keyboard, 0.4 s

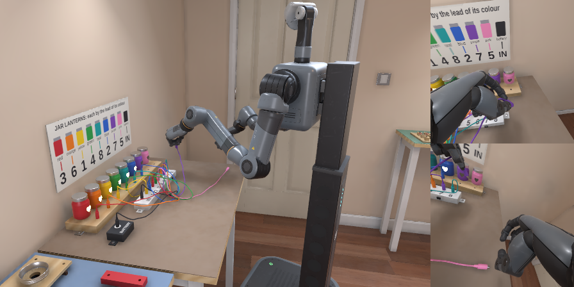R 54 520 1470, -8 98 -18, -79 5 61, 7, tips 17 30 108, 25 63 109, 6 44 75, -13 40 67. L -179 453 1370, 3 87 49, 100 -4 2, 0, tips 24 -41 123, 25 -60 122, 6 -35 75, -12 -33 68. Base. Camera 617, 0 31 95, 100 -1 0

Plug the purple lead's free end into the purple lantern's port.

R> d17 f31 i9 q4 l4 L> a44 s2 k9 q13 l2
